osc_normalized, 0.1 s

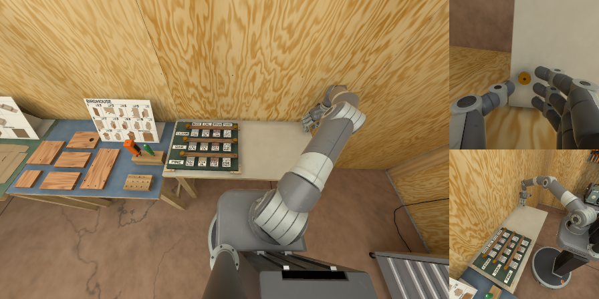R 674 -429 58, 0 0 -100, -4 100 0, 30, tips 0 -28 175, 30 26 178, 0 25 178, -30 25 178. Base. Camera 7 157 879, 50 1 -87, 1 -100 0

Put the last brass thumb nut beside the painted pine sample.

[0.000, 0.003, -0.025, 0.000, 0.000, 0.000, 0.54, 0.000, 0.000, 0.000, 0.000, 0.000, 0.000, 0.000, 0.000, 0.000, 0.000, 0.000, 0.000, 0.000, 0.000, 0.000]
